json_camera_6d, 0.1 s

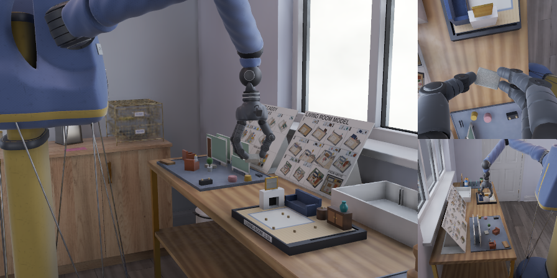R 151 48 1619, 4 100 6, -98 5 -17, 42, tips 0 -33 176, 15 28 177, -15 34 178. Base. Camera 508, -2 -98 -18
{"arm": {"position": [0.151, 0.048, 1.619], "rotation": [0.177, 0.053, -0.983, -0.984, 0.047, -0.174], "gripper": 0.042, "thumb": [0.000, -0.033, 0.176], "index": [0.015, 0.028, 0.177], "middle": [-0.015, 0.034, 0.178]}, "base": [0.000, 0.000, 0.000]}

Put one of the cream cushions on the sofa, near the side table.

{"arm": {"position": [0.182, 0.056, 1.574], "rotation": [-0.066, 0.100, -0.993, -0.997, 0.021, 0.068], "gripper": 0.027, "thumb": [0.000, -0.029, 0.175], "index": [0.015, 0.028, 0.177], "middle": [-0.015, 0.027, 0.177]}, "base": [0.000, 0.000, 0.000]}
